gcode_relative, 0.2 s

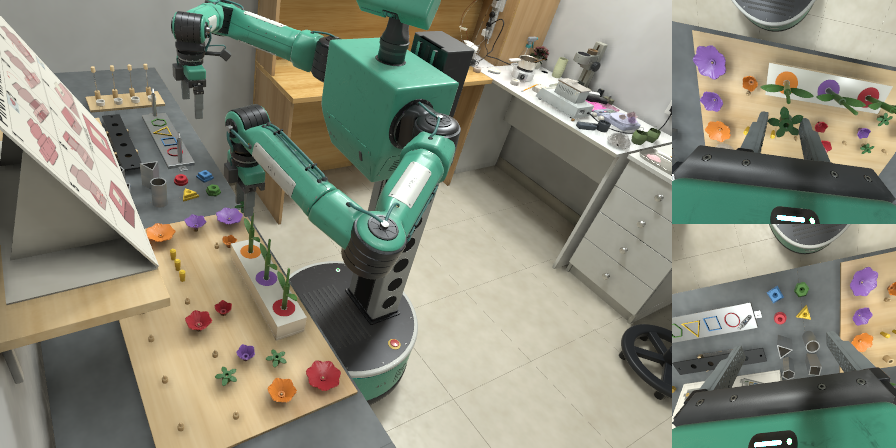R 496 -265 267, 0 0 -100, 2 100 0, 110. L 504 138 210, 0 1 -100, 1 100 1, 42. Base. Camera 880 1002 922, -47 -63 -62, -86 50 15

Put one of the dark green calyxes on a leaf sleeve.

T2 G91 G1 X-8.0 Y0.1 Z-0.8 A0.0 B0.0 C0.0 S41.6
